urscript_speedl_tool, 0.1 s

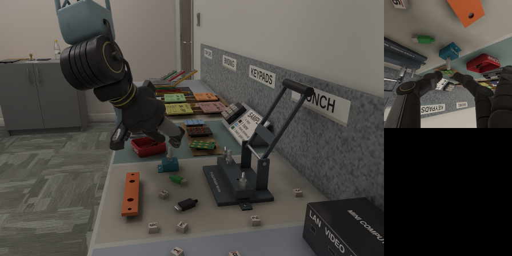R -66 264 675, 39 73 56, -82 -1 57, 24, tips 0 -25 175, 30 122 159, 0 23 178, -30 123 159. Camera 351, 0 33 94, 100 1 0

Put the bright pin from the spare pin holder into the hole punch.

speedl(in_tool([0.020, -0.002, 0.038, 0.00, 0.00, 0.00]), a=5)
rq_move(213)
set_thumb([0.000, 0.000, 0.000])
set_index([0.000, 0.000, 0.000])
set_middle([0.000, 0.000, 0.000])
set_ring([0.000, 0.000, 0.000])
